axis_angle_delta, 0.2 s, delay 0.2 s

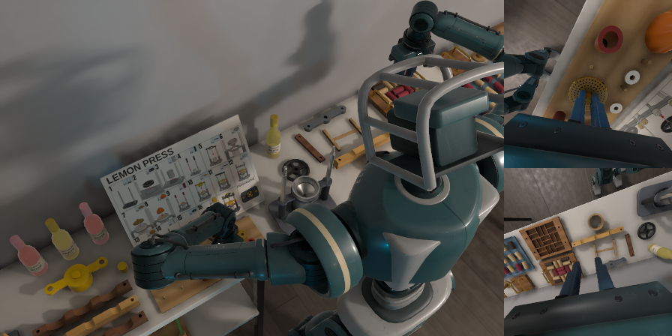R 401 -361 331, 0 0 -100, 9 100 0, 26. L 335 280 27, 0 -1 -100, 95 32 0, 11. Base. Camera -245 538 1321, 50 -30 -81, -53 -85 -1

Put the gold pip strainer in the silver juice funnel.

right position: 0.0 0.0 0.0
left position: -0.4 -1.1 4.6; gripper: 0.0
base: 0.0 0.0 0.0
